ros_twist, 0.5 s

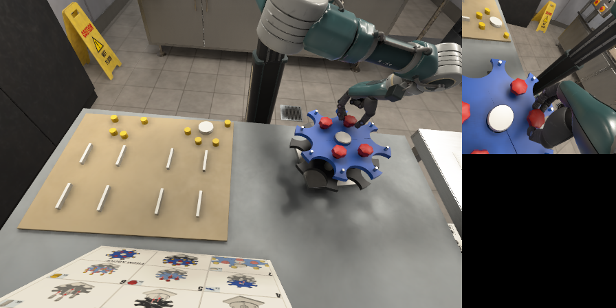R 413 76 157, 8 3 -100, -89 -44 -9, 31, tips 15 22 124, 24 67 125, 6 69 126, -10 40 66, -21 39 59. Base. Camera 808 -357 611, -58 13 -81, 17 98 4

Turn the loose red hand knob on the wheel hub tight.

twist: {linear: {x: -0.001, y: 0.002, z: -0.001}, angular: {x: 0.01, y: 0.00, z: -1.68}}
gripper: {position: 0.013}
thumb: {thumb_x: 0.001, thumb_y: 0.032, thumb_z: -0.007}
index: {index_x: -0.002, index_y: -0.010, index_z: -0.004}
middle: {middle_x: 0.001, middle_y: -0.017, middle_z: -0.005}
ring: {ring_x: 0.000, ring_y: 0.000, ring_z: -0.008}
little: {little_x: 0.002, little_y: 0.001, little_z: -0.008}
cmd_vel: {linear: {x: 0.000, y: 0.000}, angular: {z: 0.000}}
